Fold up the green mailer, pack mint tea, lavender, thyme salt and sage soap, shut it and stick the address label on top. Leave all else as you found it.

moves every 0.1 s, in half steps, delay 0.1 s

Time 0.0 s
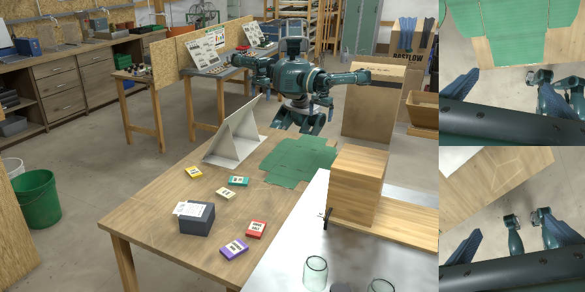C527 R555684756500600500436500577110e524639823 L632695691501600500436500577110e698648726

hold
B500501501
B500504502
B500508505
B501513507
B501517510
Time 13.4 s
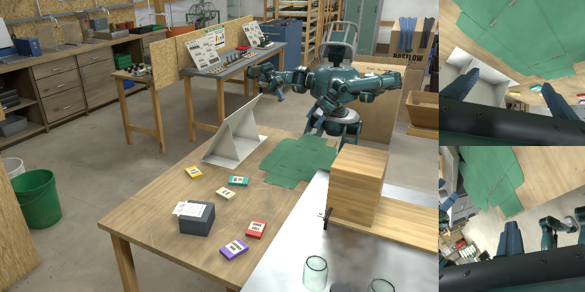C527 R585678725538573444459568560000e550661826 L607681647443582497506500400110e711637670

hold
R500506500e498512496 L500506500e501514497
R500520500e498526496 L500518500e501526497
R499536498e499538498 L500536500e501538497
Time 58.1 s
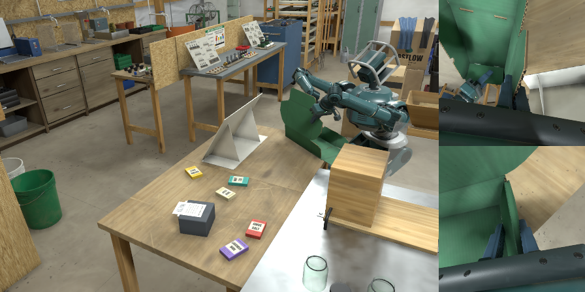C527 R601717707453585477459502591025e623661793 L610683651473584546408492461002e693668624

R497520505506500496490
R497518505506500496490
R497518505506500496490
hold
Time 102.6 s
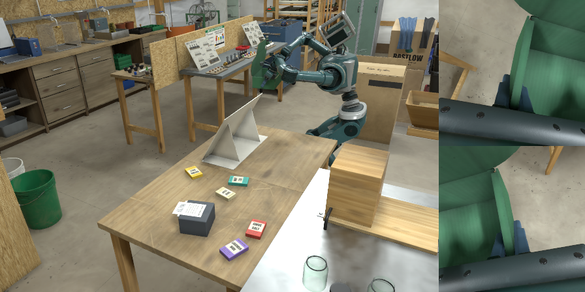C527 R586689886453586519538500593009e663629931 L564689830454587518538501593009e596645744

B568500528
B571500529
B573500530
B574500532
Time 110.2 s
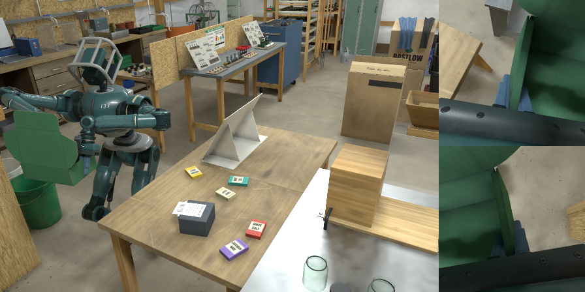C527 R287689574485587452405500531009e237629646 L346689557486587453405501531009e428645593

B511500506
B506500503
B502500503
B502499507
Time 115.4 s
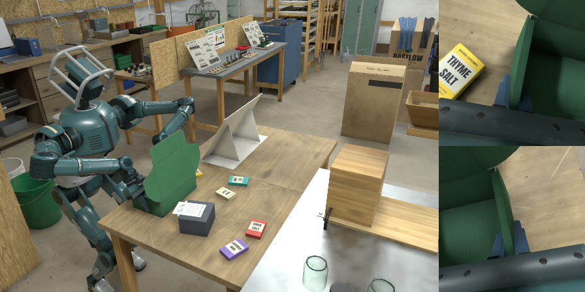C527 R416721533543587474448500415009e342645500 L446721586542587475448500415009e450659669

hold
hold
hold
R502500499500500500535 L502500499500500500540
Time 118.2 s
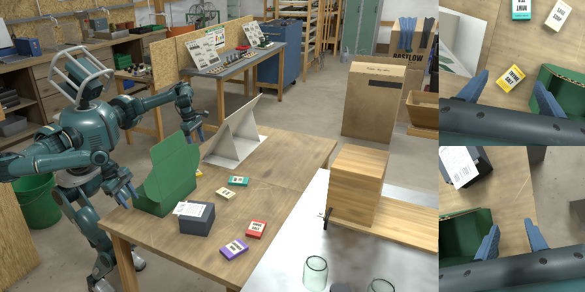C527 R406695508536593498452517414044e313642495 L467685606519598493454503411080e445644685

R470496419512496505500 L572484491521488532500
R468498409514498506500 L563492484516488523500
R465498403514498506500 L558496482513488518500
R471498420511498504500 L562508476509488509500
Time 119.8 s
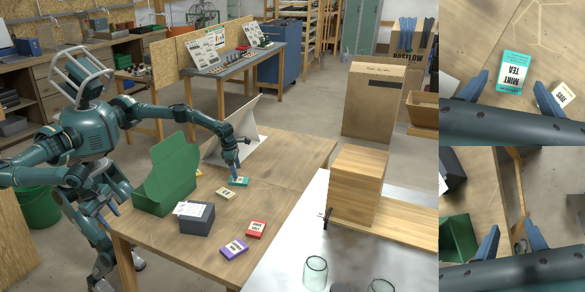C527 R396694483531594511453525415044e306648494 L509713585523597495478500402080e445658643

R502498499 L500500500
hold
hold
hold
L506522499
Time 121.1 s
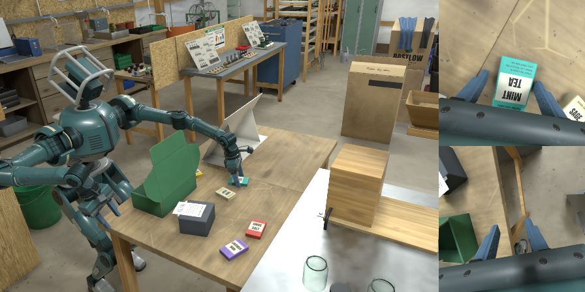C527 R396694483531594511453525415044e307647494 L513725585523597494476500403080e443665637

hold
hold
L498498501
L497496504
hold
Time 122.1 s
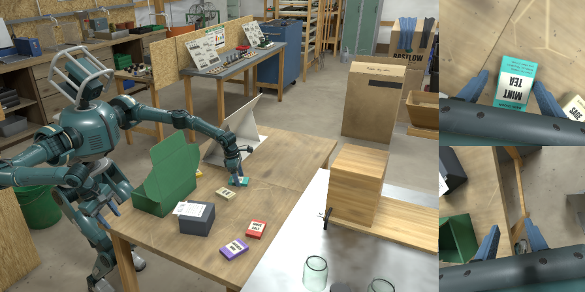C527 R396694483531594511453525415044e307647494 L512724585524597494476500403076e444664639

hold
hold
hold
L500494500
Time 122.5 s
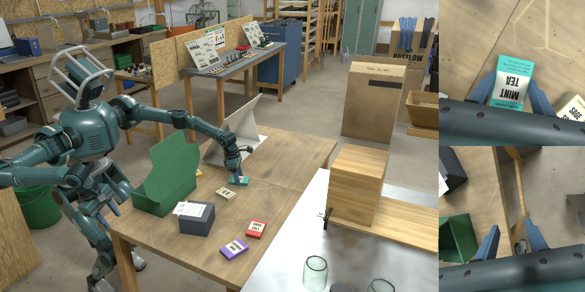C527 R396694483531594511453525415044e307647494 L512724585524597494476500403057e444664639

L498466501501502502500
L491434504503506505500
L469414518503512510500
L445412532505516515500
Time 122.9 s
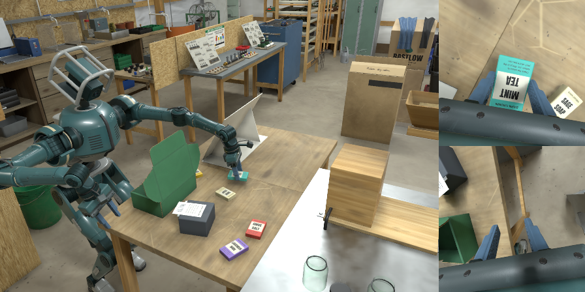C527 R396694482531594511453525415044e307647494 L509713586520598495472501404057e445658642

L423416548506516517500e519442596
L407420551506514517500
L386420562506514517500
L365416570507516519500
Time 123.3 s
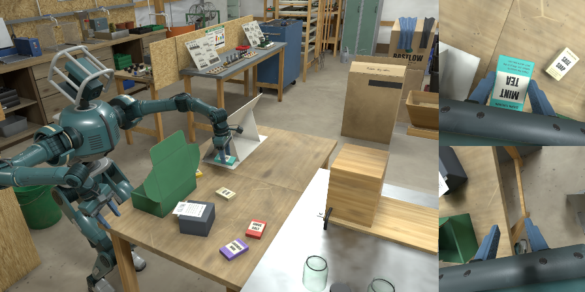C527 R396694483531594511453525415044e307647494 L494698595511599497463501407057e448650658

L351416573507518519500
L347422566507518519500
L355434550508518521500e485470555
L367448533508518521500
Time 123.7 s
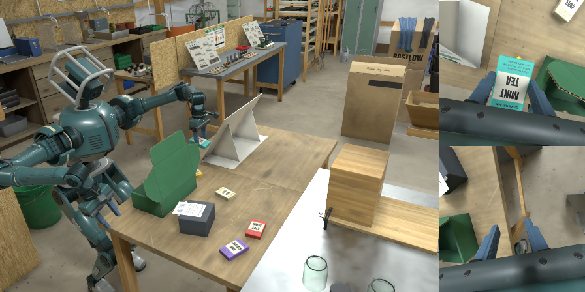C527 R396694483531594511453525415044e307647494 L461680610497600501451500413057e446641681

L387466503505516515500
L411486471502512508500
L432504431499506498500
L443518395494500487500
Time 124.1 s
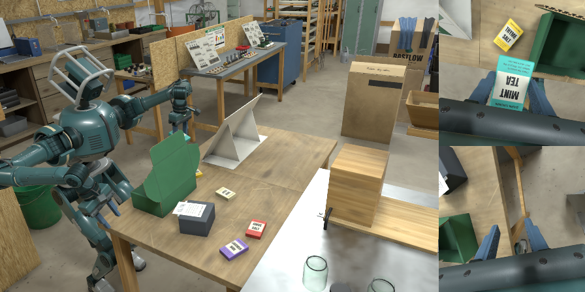C527 R396694483531594511453525415044e307647494 L443676607492600504444498417057e445638680

L448530365489496483500e497484392
L453540349487496482500e488488374
L458550344488496481500e478496368
L462558349487496479500
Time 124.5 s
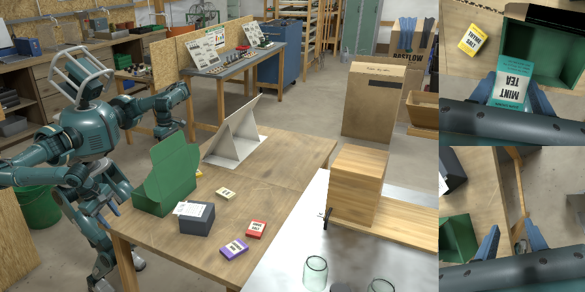C527 R396694483531594511453525415044e307647494 L433682580504600497445500416057e444636659

L469562368486496480500
L477566395486496480500
L484578432490496485500
L487594464493498490500
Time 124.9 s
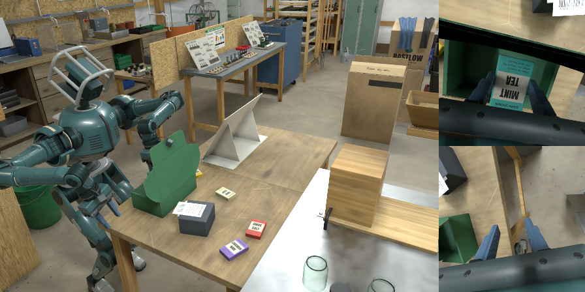C527 R396694483531594511453525415044e307647494 L426698554518598489448501415057e437640632

L493608486
L494612496
L495592498
L497562499
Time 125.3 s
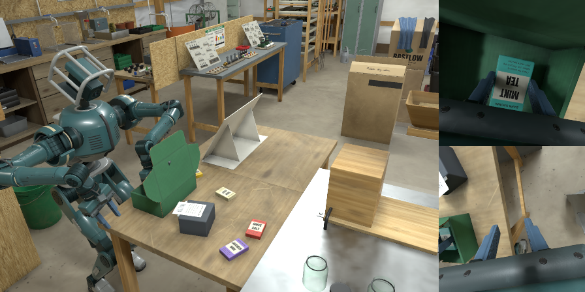C527 R396694483531594511453525415044e307647494 L425718552520597488448500415057e438648629

L500532500
hold
L500502500
hold
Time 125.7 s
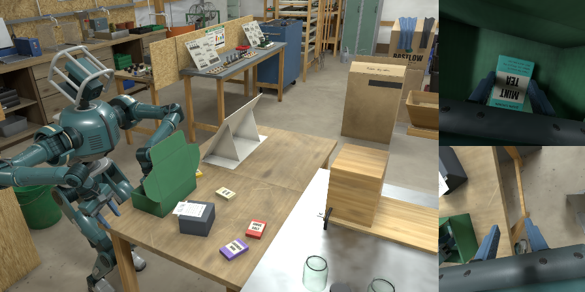C527 R396694483531594511453525415044e307647494 L424723552520597487448500415057e438653628

L500502500500500500514
hold
hold
hold
hold
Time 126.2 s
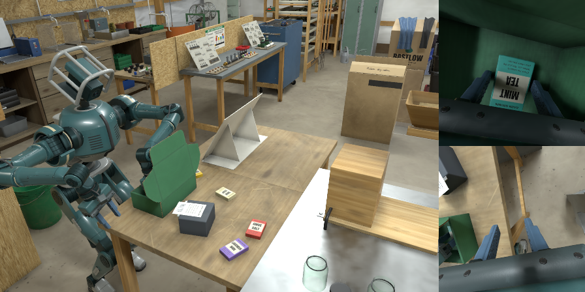C527 R396694483531594511453525415044e307648494 L424724552520597487448500415071e438653628

L501468502
L500416504
L500384509
L502384513499500498500
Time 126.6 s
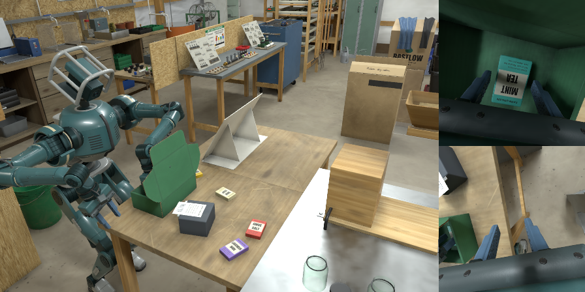C527 R396694483531594511453525415044e307648494 L424716552520597487448500415071e438649629

L503396519494502496500e502442535
L504406525488504495500e506446548
L507412537483504493500
L508414547483504493500
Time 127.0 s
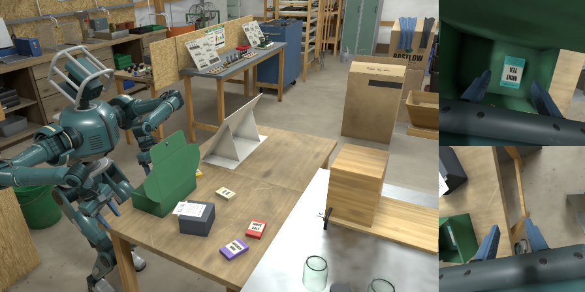C527 R396694483531594511453525415044e307647494 L425694556523596482446497416071e438637636

L510416560482504491500
L509420572482504491500
L510426582482506491500
L513430592485506492500
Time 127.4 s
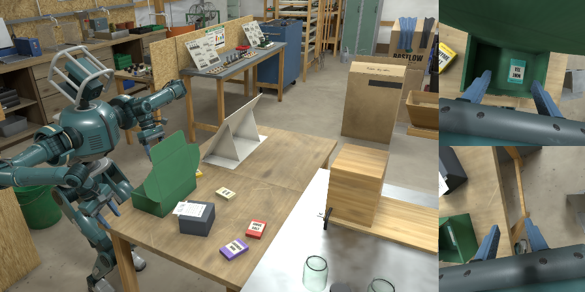C527 R396694483531594511453525415044e307647494 L427676568527591469443489418071e441630654

L514436603485504492500
L514444614485504492500e490508641
L515452624483504493500
L517458632483506493500
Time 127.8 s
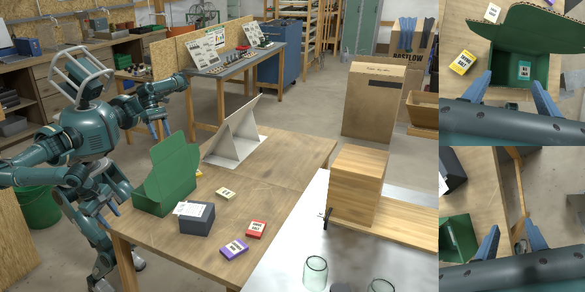C527 R396694483531594511453525415044e307647494 L430663588531585457440483422071e441629680

L514472603487504493500
L507488550
R499502498
L501502497
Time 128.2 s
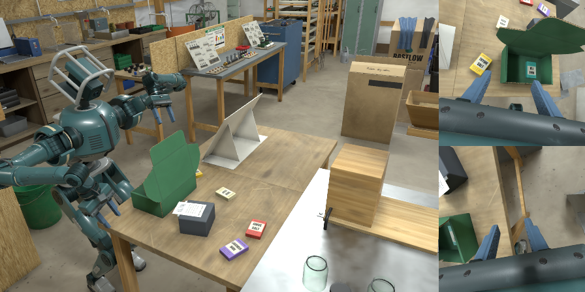C527 R396693483531594511453525415044e307647494 L432656609534578448437478426071e436637705

hold
hold
B501500501
B509499507
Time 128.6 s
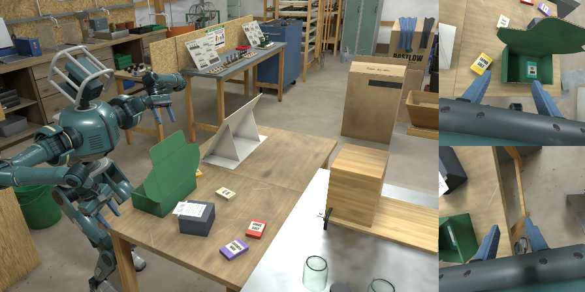C527 R396694483531594511453525415044e307648494 L432656608534579449437479426071e436637704

B520498514
B525498517
B517499512
hold
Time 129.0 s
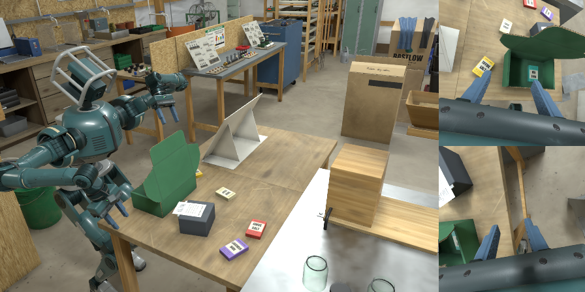C527 R406694481531594512456525414044e316648490 L438657607535579450439479423071e439637704

B500500501
B501500501
B503500502
B504500503
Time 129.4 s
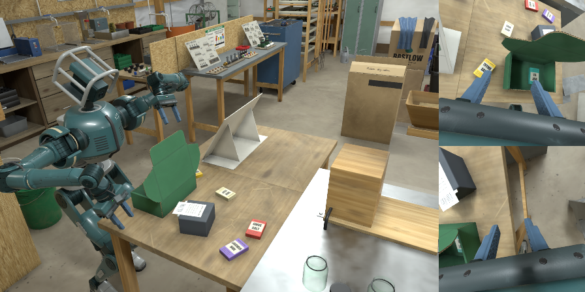C527 R409694481531594512457525413044e319648488 L439656608536579450440479423071e439637704

B505499504
B506499504
B506499504
B507500505
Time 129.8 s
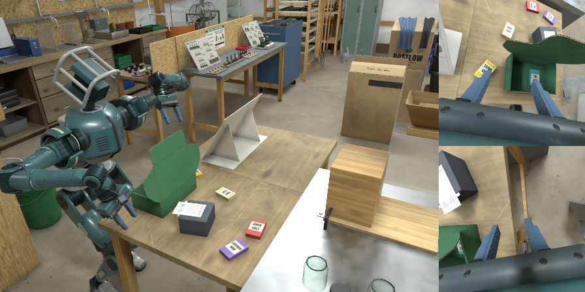C527 R412694480530594513458525413044e322648487 L441656608536579451441479422071e440637704

B508499506
B509499507
B510499507
B510499507
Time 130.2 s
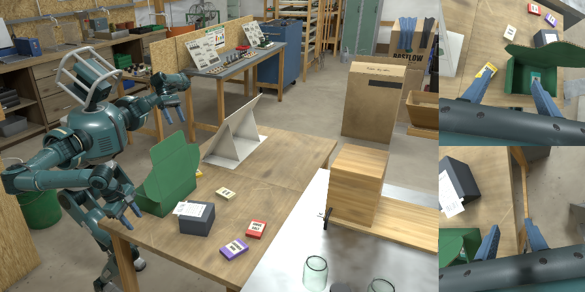C527 R418694480530594513460525412044e328648484 L445656607537579451442479421071e442637703

B510499507
B510499508
B511499508
B511499508
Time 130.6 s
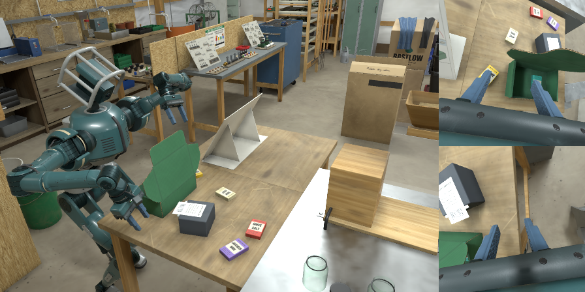C527 R423694479530594514461525411044e333648482 L448656607538579452444479420071e443637703

L500500500 B511499508
B511499509
B512499509
B511500508
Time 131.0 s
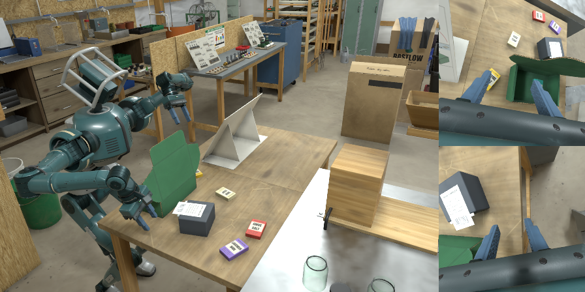C527 R430694479530594515463525410044e340648480 L452656607539579453446479419071e445637703

B511500507
B510499507
B510499508
B510499508
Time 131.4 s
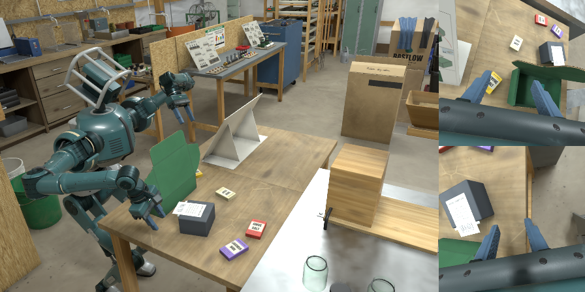C527 R438694478529594515465525410044e347648477 L456656608540579454448479418071e447637703

B509499507
B508499506
B508499505
B507499505
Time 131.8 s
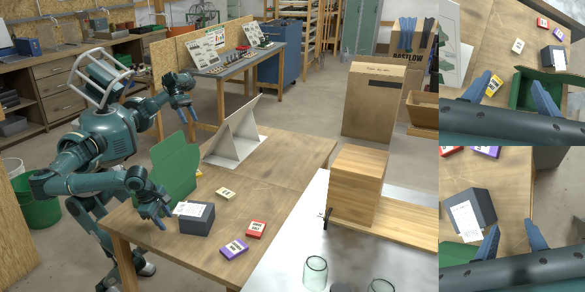C527 R444694478529594516467525409044e353648475 L460656608541579455449479416071e448637703

B506500505
B505500504
B505500503
B504499502
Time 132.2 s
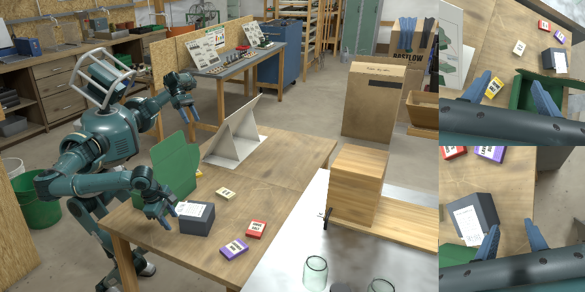C527 R448694478529594516469525408044e358648474 L462656608542579455450479416071e450637703

B502500502
B501500501
hold
hold
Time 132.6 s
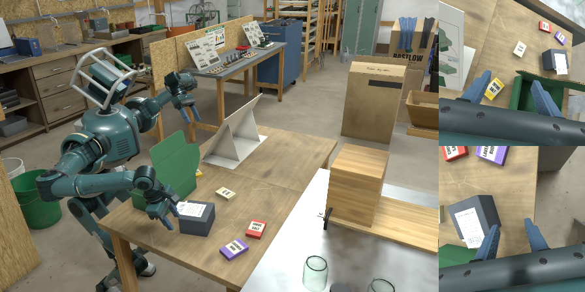C527 R449694478529594516469525408044e359648474 L463656608542579456451479416071e450637703

hold
hold
hold
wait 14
R548520498492518500540 L500548500506500513500
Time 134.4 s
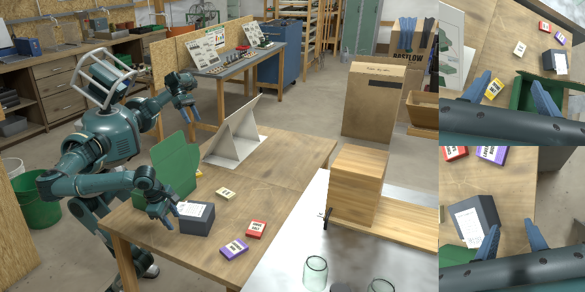C527 R450694478529594516469525408044e359648474 L463656608542579456451479416071e450637703

R594538495484536501540 L502598499510500528500
R620550496480542502540 L506624500513500536500
R617548494477544501540 L504622499513500536500e517538493
R615546495477544501540 L499618498514500533500e517532489
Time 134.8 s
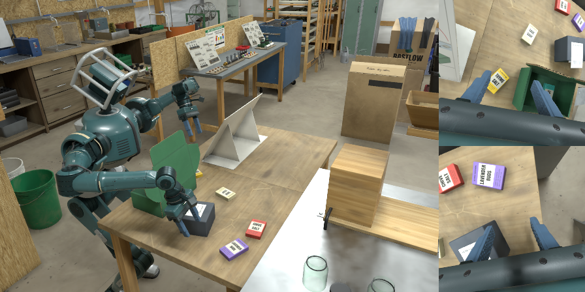C527 R468701477529596499448515416067e374646477 L463676608526589462455476414071e453643703

R615546495479544500538 L500610500514500531500
R609544495481542499500 L500570500508500521500
R601540495481540499500 L498528501
R572526497485528498500
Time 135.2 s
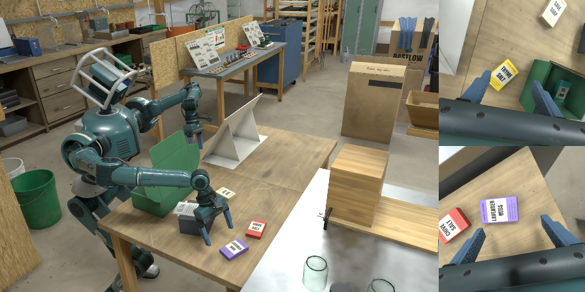C527 R490711476524594477425503434103e400648490 L463694608509595469460475412071e456649700

R534514500491514498500
hold
R499500498 L500498500
hold
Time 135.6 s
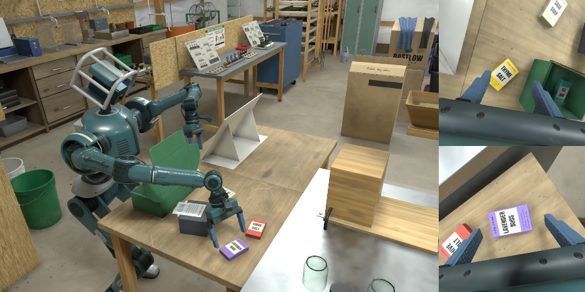C527 R497713475522593470419500441110e411652500 L463694608509594469460475412071e456649700

R504514499
R510534497500498500500
R513552496
R513556496
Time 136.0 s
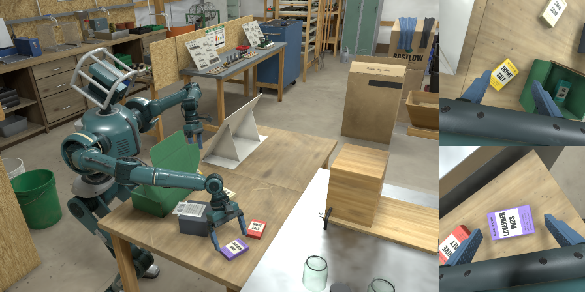C527 R499719475522593470420500440110e413656502 L463694608509594469460475412071e456649700

R508542498
R504518499
R502502499
hold
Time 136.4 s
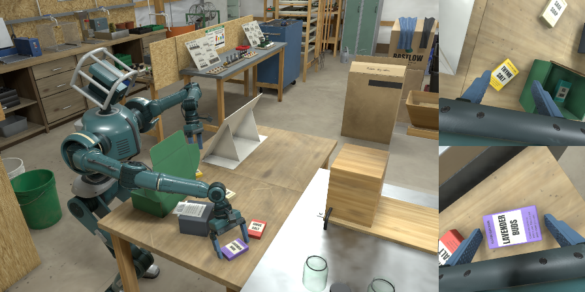C527 R500725475522593470420500440110e415660504 L463694608509594469460475412071e456649700

R500500500500500500466
R500500500
hold
hold
